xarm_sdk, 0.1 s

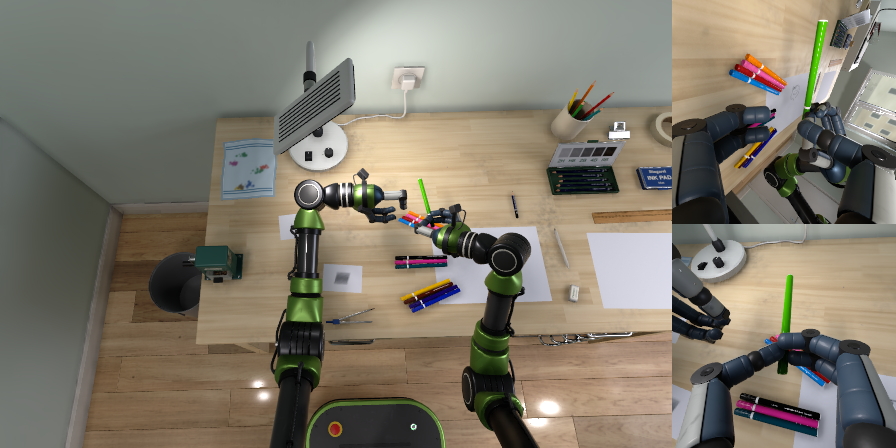R 687 -128 115, 73 23 -64, 25 -97 -6, 0, tips 0 -8 129, 12 3 128, -12 10 131. L 703 -52 115, -8 -82 -57, 6 -57 82, 26, tips 0 22 129, 12 -21 130, -12 -21 130. Camera 296 117 1076, 36 0 -93, -3 -100 -1
right.set_servo_cartesian([686.5, -127.6, 115.1, -174.7, -50.1, 10.4])
right.set_gripper_position(0)
right.move_thumb(0.0, -8.3, 128.9)
right.move_index(11.5, 2.7, 127.8)
right.move_middle(-11.5, 9.9, 131.2)
left.set_servo_cartesian([703.0, -51.9, 114.9, 124.9, 5.6, -1.8])
left.set_gripper_position(173)
left.move_thumb(0.0, 21.9, 129.0)
left.move_index(11.5, -21.0, 130.2)
left.move_middle(-11.5, -21.0, 130.3)

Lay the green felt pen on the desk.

right.set_servo_cartesian([630.2, -131.0, 127.3, -163.8, -48.1, -4.8])
right.set_gripper_position(2)
right.move_thumb(0.0, -2.0, 124.8)
right.move_index(11.5, 2.7, 127.9)
right.move_middle(-11.5, 2.2, 127.0)
left.set_servo_cartesian([686.7, -94.8, 135.3, 128.1, 5.0, -5.9])
left.set_gripper_position(176)
left.move_thumb(0.0, 22.0, 129.0)
left.move_index(11.5, -21.2, 130.4)
left.move_middle(-11.5, -21.2, 130.4)
